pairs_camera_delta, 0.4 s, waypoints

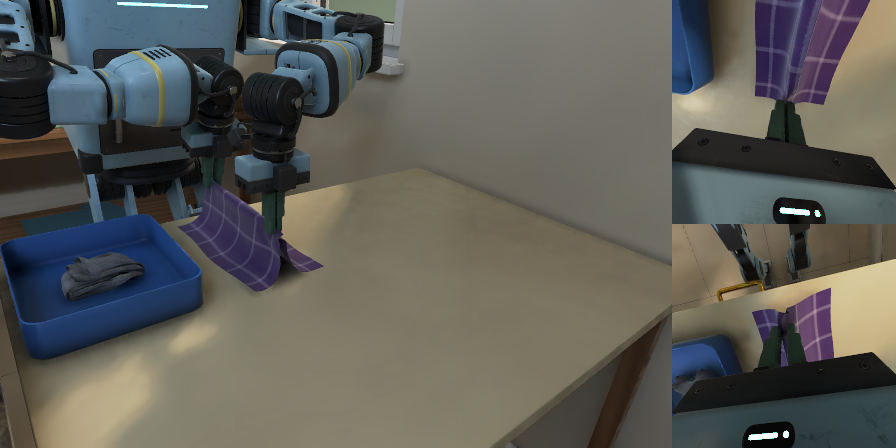R -249 -88 969, -19 79 59, 79 -23 57, 10. L -105 2 804, -6 90 43, 79 -22 57, 2. Base. Camera 1246, 5 -90 -42

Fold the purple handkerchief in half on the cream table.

R: position x=-63 y=-36 z=-41 rotation rx=+0.1 ry=-0.2 rz=+0.3 grip=-5 | L: position x=-63 y=-37 z=-43 rotation rx=+0.3 ry=+0.6 rz=-0.1 grip=-2 | base forward=+0 left=+0 turn_left=+0.0
